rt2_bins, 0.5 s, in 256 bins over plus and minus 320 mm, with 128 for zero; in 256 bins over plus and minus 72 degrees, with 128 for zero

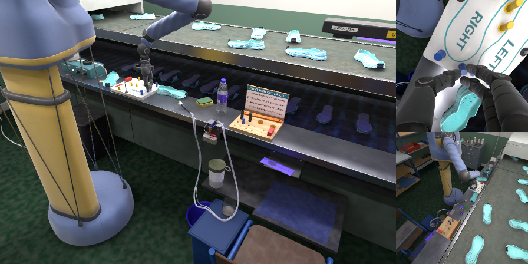R 512 -255 811, 8 3 -100, 96 26 9, 2, tips 0 -13 176, 15 17 178, -15 6 176. Base. Camera -1011 -1080 1562, 80 24 -55, 30 -96 1

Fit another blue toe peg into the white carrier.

0 128 128 128 128 128 128 239 128 124 129 128 133 129 128 130 128 128 128 128
